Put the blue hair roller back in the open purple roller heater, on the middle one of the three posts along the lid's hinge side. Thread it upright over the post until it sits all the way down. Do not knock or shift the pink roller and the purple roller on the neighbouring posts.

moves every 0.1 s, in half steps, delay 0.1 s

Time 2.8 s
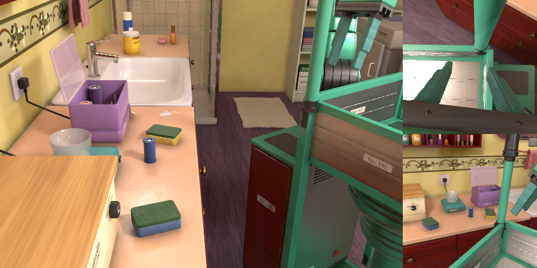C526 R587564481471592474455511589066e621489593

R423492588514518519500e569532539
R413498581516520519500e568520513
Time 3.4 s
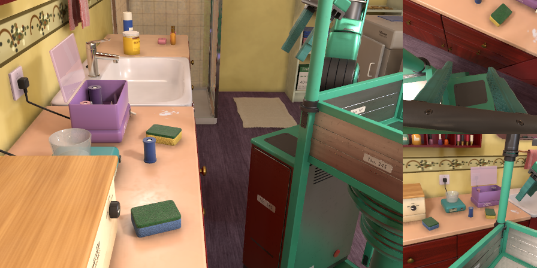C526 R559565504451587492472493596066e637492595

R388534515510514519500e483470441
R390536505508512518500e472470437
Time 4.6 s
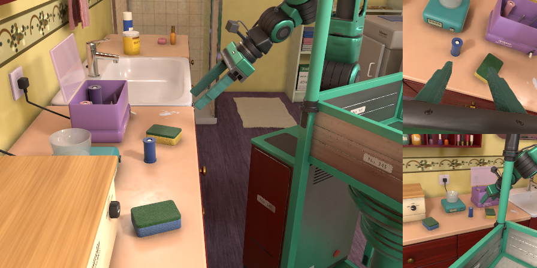C526 R496596492430571496484489598066e608478539

R426556455486492507500
R437550464487494506500
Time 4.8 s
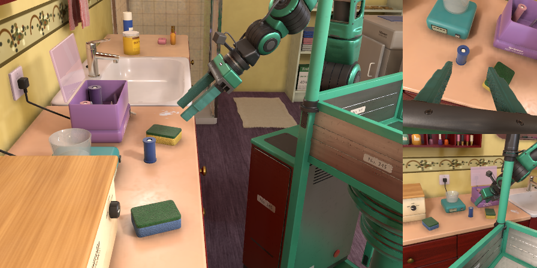C526 R488602487428569491482494598066e600479530

R455538473490494503500e443518453
R464528481495494502500
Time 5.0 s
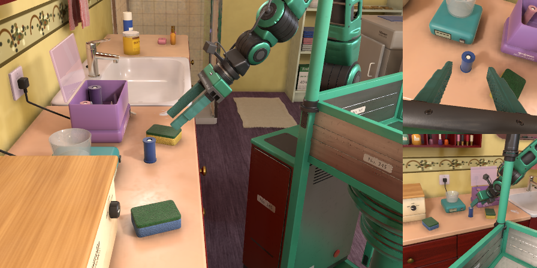C526 R482607483428568487480498598066e594481523

R482514486497496503500
hold
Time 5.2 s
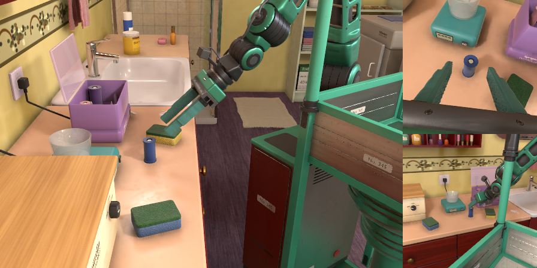C526 R479610482427567484478499598066e590482519

hold
hold
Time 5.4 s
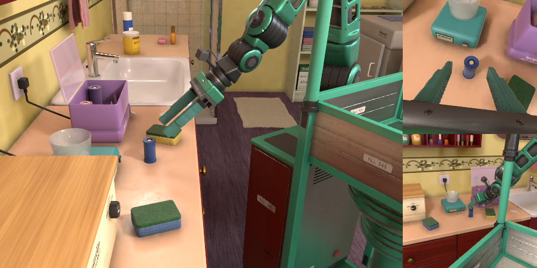C526 R478610481427567484478500598066e589483518

hold
hold
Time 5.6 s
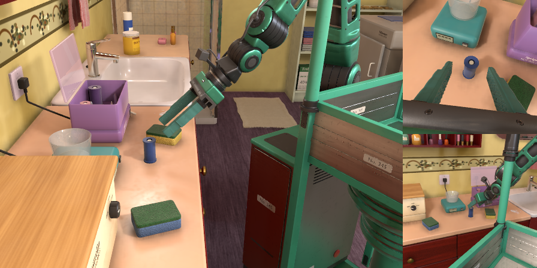C526 R478610481427567484478500598066e589483518

R502500494
hold
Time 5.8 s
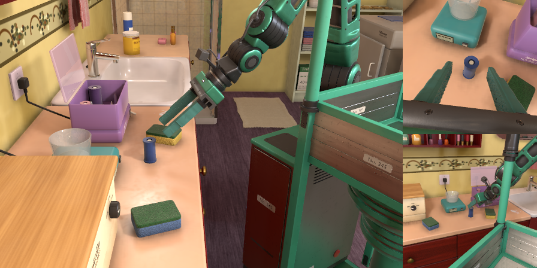C526 R478610481427567484478500598066e589483518

hold
R501500498
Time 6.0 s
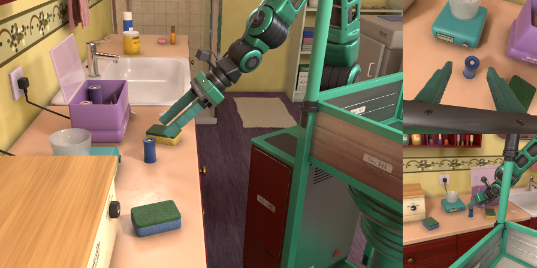C526 R478610481427567484478500598066e589483518

R490514498
R475528498
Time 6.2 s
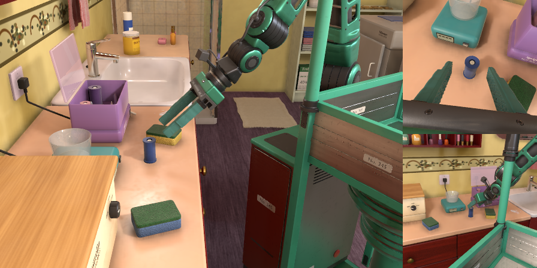C526 R478610481427566484478500598066e589483518

R465542497
R462546493
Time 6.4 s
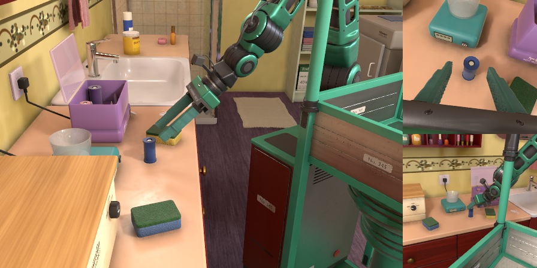C526 R475614481427567484478500598066e585484515

R465544490
R471534492
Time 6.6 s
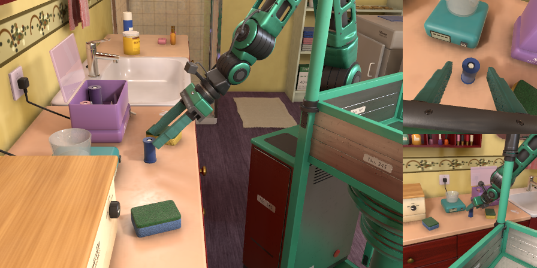C526 R471619480427567484478500598066e580487511

R479524494
R488516493
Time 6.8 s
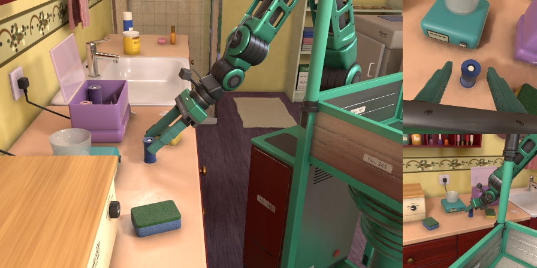C526 R467623480427567484478500598066e575490507

hold
R499500497
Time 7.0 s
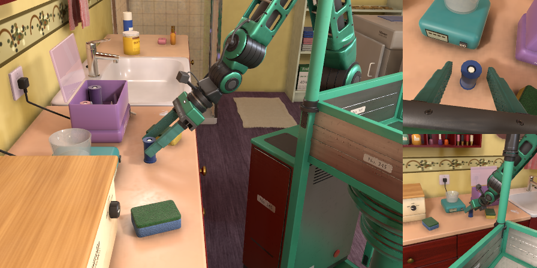C526 R466624479427567484478500598066e573491506

R501498498
hold
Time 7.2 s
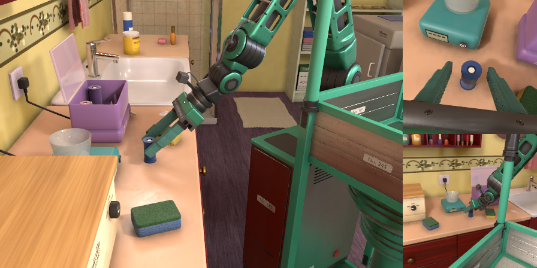C526 R466624479427567484478500598066e573491506

R501500498500500500463
hold
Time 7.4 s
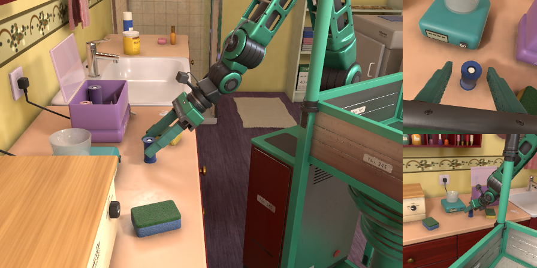C526 R466624479427567484478500598066e573492506

hold
hold
